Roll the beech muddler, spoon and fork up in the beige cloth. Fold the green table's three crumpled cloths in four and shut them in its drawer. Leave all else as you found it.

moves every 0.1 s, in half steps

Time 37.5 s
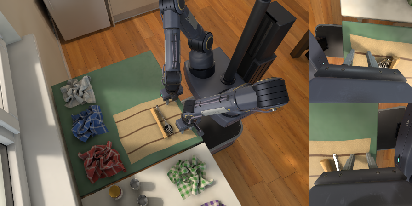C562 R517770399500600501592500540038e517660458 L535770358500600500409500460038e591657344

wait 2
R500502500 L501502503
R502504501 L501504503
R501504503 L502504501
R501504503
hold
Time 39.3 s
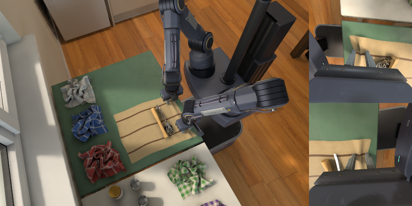C562 R517770399500600500592499540030e517660458 L535770358500600500408500460029e590658344

hold
R501502503499500502495 L502502501500500500495
R501504503
L502504501
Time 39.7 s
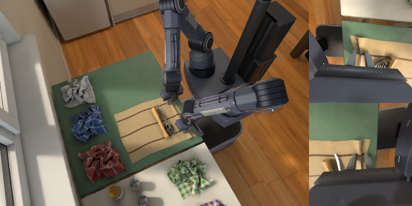C562 R517770399500600500592500540025e517660458 L535770358500600500408500460024e590658344

hold
R501504503502500501496 L502504501500500500496
hold
R500504500500500500500
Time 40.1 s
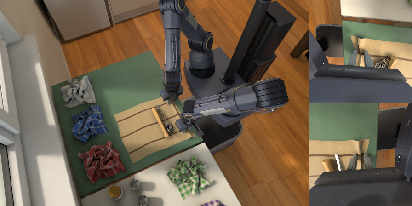C562 R517770399500600501592500540021e517660458 L535770358500600500408500460021e590658344

hold
R501504503500500500495 L502502501499500502495
hold
R501504503 L502504501
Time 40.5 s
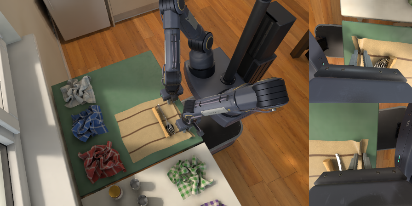C562 R517770399500600500592500540016e517660458 L535770358500600500408500460016e590658344

hold
R501504503500500500496 L502504501500500500495
hold
hold
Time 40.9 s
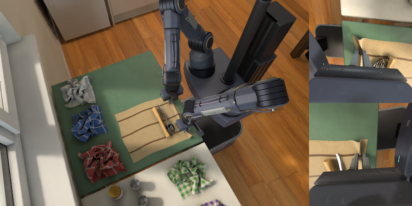C562 R517770399500600500592500540013e517660458 L535770358500600500409500460012e590658344

hold
R501504503500500500496 L502502501500500500497
hold
hold
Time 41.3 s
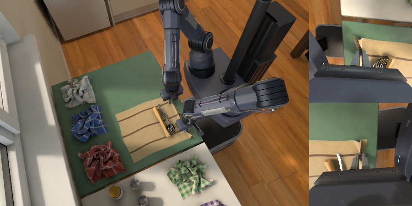C562 R517770399500600500592499540009e517660458 L535770358500600500409500460008e590658344

L502504501
R501504503499500502497 L502504501500500500497
hold
L502504501500500500504
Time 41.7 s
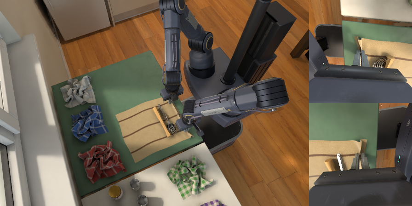C562 R517770399500600500592500540007e517660458 L535770358500600500408500460003e590658344

hold
L502502501500500500495
hold
L502504501
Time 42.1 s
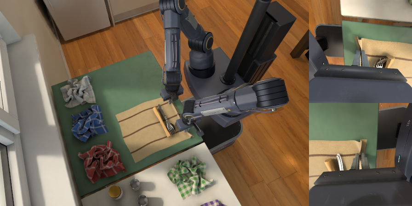C562 R517770399500600500592500540007e517660458 L535770358500600500408500460003e590658344

hold
hold
hold
hold
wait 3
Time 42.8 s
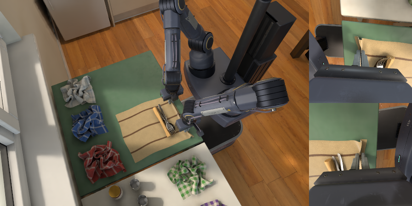C562 R517770399500600500592500540007e517660458 L535770358500600500408500460002e590658344

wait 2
R499500502 L502500501
R499496502 L502496501
R498490499 L500490500
R496482498 L497482501
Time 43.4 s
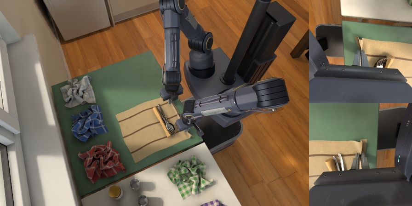C562 R517769399500600500592500540007e517660459 L535769358500600501409500460002e591657344

R493476497501498498500 L496476500499502497500
R491474496502498494500 L493472497500502496500
R485472494505500487500 L487472495505500489500
R483474495508500481500 L481474492508500481500
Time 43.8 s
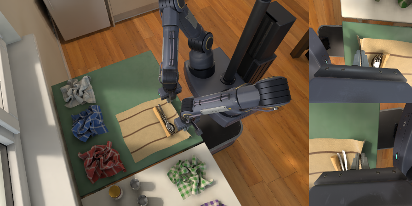C562 R515764398504600502591495540007e516660461 L533764357504600501408504460002e591657344

R479480494508500480500 L479480494509500478500
R479484494508500480500 L479484494508500480500
R478486491508500480500 L478486491508500481500
R476486490508500480500 L476486490508500481500
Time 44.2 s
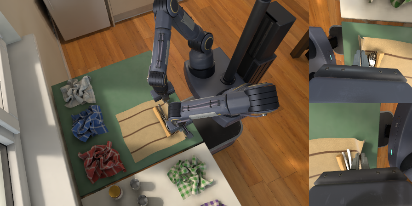C562 R510760396520598509589479539007e510665458 L528760355519598508410521461002e583661341

R476492490508500481500 L476490490508500480500
R476496490508500481500 L475494492506500479500
R475498492508500480500 L475498492506500479500
R477498493508500481500 L476498490508500481500
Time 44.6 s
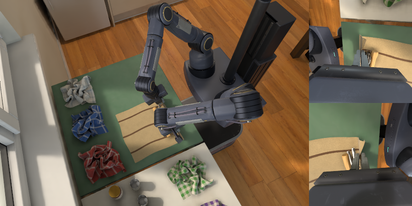C562 R504759393534593515585463538007e504672454 L522758352533593514414536463002e572667338

R480498492506500485500 L480498492506500485500
R485500494505500487500 L485500494505500489500
R490500498506500491500 L491500496504500491500
R494498500 L494500498
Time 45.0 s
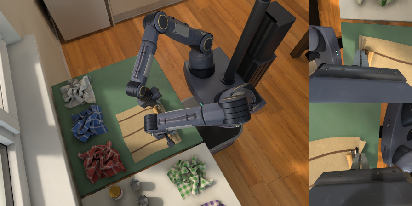C562 R500759392543588519581453535007e500678449 L518758350542589518418546465002e565672337

R498498499501500498500 L497498501501500498500
hold
hold
hold
hold
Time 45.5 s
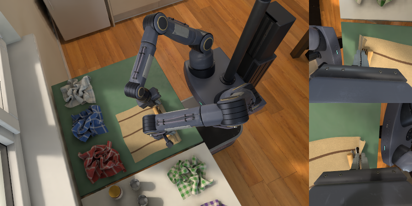C562 R500759391543588519581452535007e499678449 L518758350543588519419547465002e564673337

hold
R500498500 L500500500501500498500
R498498499502500496500 L498500499502500496500
R492500499503500493500 L494500498503498493500
R488502497505500489500 L491500496505498489500
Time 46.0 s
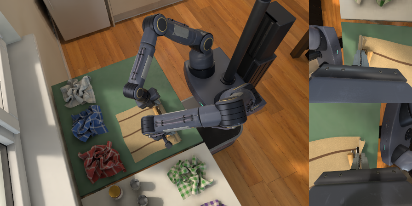C562 R499758391545587520580451535007e499680448 L517758350545587519420549465002e562675336

R485502494506502485500 L485502494507500483500
R483502493508502481500 L481502492508500481500
R481502494508500481500 L481504492508500480500
R481504494506500479500 L481504492506500479500
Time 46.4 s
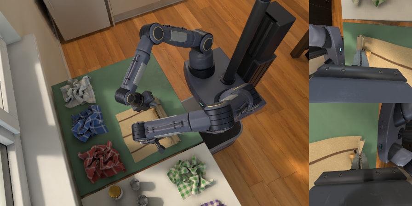C562 R495759389556579525573439531007e495688442 L513759348556579525428561468002e553683336

R481506494508500480500 L481506494506500479500
R483508495508500480500 L483506495508500480500
R489508495507500483500e508536449 L489508495507500483500e455536525
R492504499505500489500e528510442 L493504497505500489500e461510547
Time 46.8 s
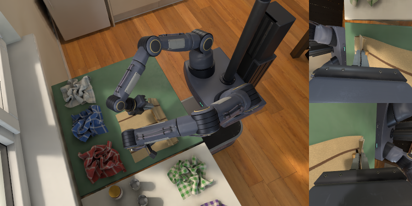C562 R491761388567568529563427527007e493698434 L509761346567568530438573472002e543692338

R496498498e522502462 L496500500e467498554
L498498499e477494547
L500498500e488498525
Le492504510
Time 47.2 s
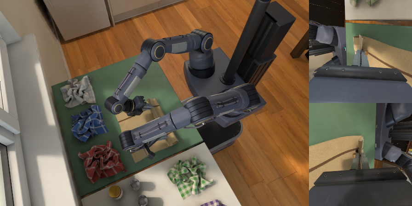C562 R490761387568567529561426526007e496698430 L509761346568567530439574473002e539691347

hold
hold
hold
hold
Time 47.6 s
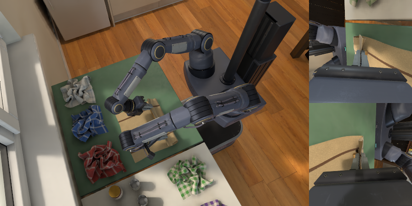C562 R490761387568567529561426526007e496698430 L508761346568567530439574473002e539691347

R502498501500500500520 L502498501500500500522
hold
hold
hold
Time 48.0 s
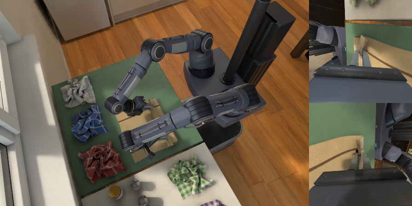C562 R490761387568567530561426526013e496698430 L508761346568567530439574473010e539691347

hold
hold
hold
hold
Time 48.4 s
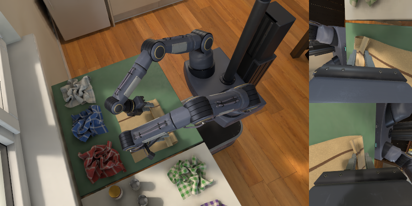C562 R490761387568567530561426526027e496698430 L508761346568567530439574473024e539691347

hold
hold
R499498502499500502500 L499498502499500502500
R496494500498500506503 L496494500498500504504
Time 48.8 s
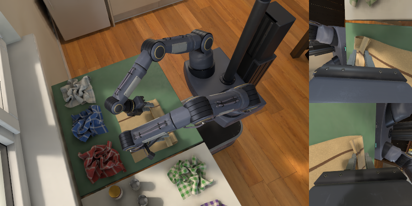C562 R490761387568567529562426526027e496698430 L508761346568567530439574473024e539691347

R490490498495500511500 L490488498496502509500
R487486495494500515508 L487486495494502515510
R487482495491500518500 L486484497492500520500
R489482495489500521506 L487482499491500522512
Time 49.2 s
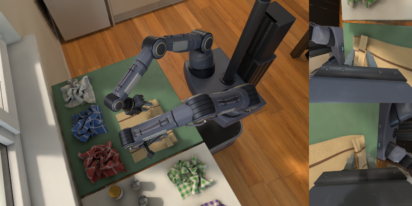C562 R488758386561575526568433530035e498694431 L506759345561574527432567470034e541687348

R495482496488500525500 L492480503492500525500
R504484495486502524508 L497484507493498527507
R507486492485504522500 L499486513495496528500
R511488489483504521508 L500488517498496527508
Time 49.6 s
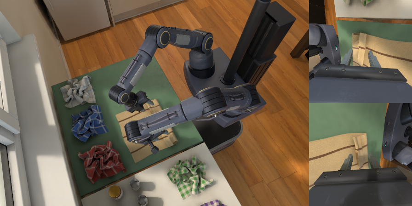C562 R487755385548586517579449535049e502682437 L504755346546586523421551466048e549677349

R512490486481504520500 L499490519499494528500
R514490486481506520507 L499490519499494528507
R514492486480506522500 L501492520499496528500
R516496487480504522508 L502496520499496530508
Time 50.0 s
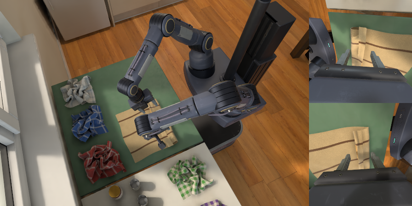C562 R490754381534594503587467538064e508672444 L504754350527594523414534463063e559668349

R517500490481502520500 L504500521499496530500
R521500491481502520507 L508500523499498528507
R523502490481502520500 L509502525500498526500
R527504492482502518506 L513504527500498526505
